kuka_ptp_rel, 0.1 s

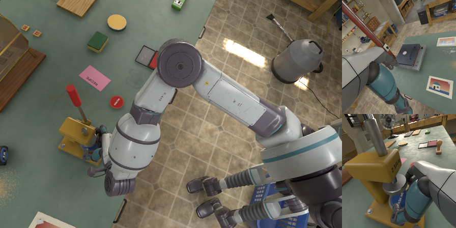R joints -38 134 30 109 -118 93 30, 686 -515 51, 54 -46 -70, -64 -77 0, 33, tips 23 21 138, 24 95 139, 8 54 93. L joints 129 1 -44 60 43 -110 40, 846 -76 587, 0 0 -100, -100 0 0, 119, tips 22 14 152, 30 -130 154, 6 -130 154. Torso joints 438. Camera 648 -289 984, -32 -23 -92, -90 37 23

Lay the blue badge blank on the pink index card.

R: PTP_REL {A1 -0.16, A2 0.07, A3 -0.01, A4 -0.06, A5 -0.03, A6 -0.07, A7 0.13}
